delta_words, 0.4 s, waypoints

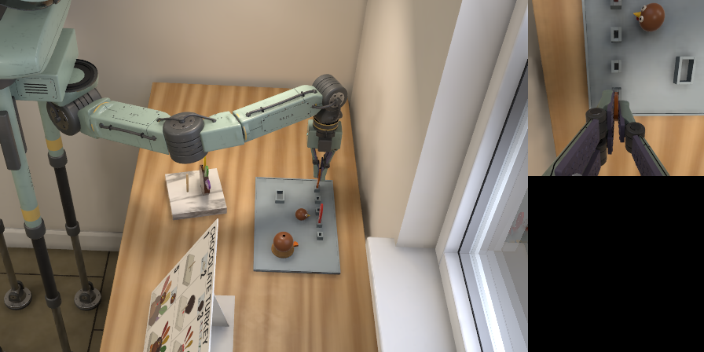R 212 1305 1384, 0 100 -7, -100 0 2, 3. Base. Camera 1377, 4 69 72, 100 -5 0

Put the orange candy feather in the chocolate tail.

R left 46 up 37 away 5 tipnear 3 ccw 2 close 3 B500500500
